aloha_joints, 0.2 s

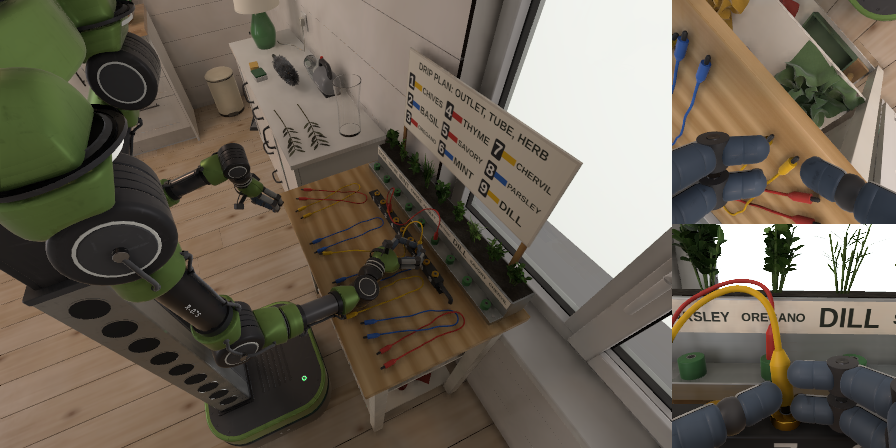R joints -9 -3 75 110 -33 -29, 626 -89 809, 100 0 -4, 1 -99 10, 3, tips 0 -10 127, 12 11 131, -12 11 131. L joints -6 -40 143 -19 -104 -45, 268 225 843, 44 -21 -87, -52 73 -44, 18, tips 0 18 129, 12 -17 131, -12 -17 131. Torso joints 600. Base. Camera 249 -541 1608, 18 62 -77, 92 -37 -9
[-0.097, -0.704, 2.495, -0.329, -1.808, -0.792, 0.15, 0.000, 0.018, 0.129, 0.012, -0.017, 0.131, -0.012, -0.017, 0.131, -0.160, -0.058, 1.307, 1.914, -0.575, -0.503, 0.03, 0.000, -0.010, 0.127, 0.012, 0.011, 0.131, -0.012, 0.011, 0.131, 0.600, 0.000, 0.000, 0.000]

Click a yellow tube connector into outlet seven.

[-0.095, -0.701, 2.496, -0.329, -1.812, -0.794, 0.15, 0.000, 0.018, 0.130, 0.012, -0.017, 0.131, -0.012, -0.018, 0.131, -0.164, -0.062, 1.315, 1.909, -0.568, -0.493, 0.00, 0.000, -0.005, 0.125, 0.012, 0.004, 0.128, -0.012, 0.003, 0.127, 0.599, 0.000, 0.000, 0.000]
